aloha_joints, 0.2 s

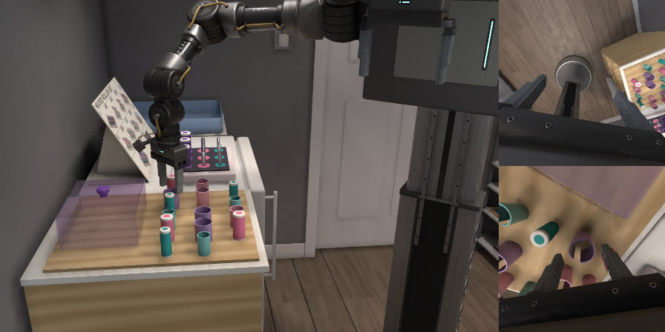R joints 73 87 -110 92 -52 -2 107, 303 -645 77, 0 0 -100, -21 -98 0, 62. L joints 145 -5 -126 97 -40 50 -163, 457 -7 480, 0 0 -100, 0 -100 0, 110. Torso joints 895. Base. Camera 1235 196 622, -79 -49 -37, -53 85 0
[2.539, -0.091, -2.191, 1.697, -0.706, 0.871, -2.839, 1.00, 1.270, 1.510, -1.923, 1.599, -0.915, -0.036, 1.867, 0.56, 0.895, 0.000, 0.000, 0.000]

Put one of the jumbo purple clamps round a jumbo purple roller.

[2.539, -0.089, -2.190, 1.699, -0.706, 0.870, -2.838, 1.00, 1.190, 1.456, -1.958, 1.542, -0.798, -0.024, 1.872, 0.56, 0.895, 0.000, 0.000, 0.000]
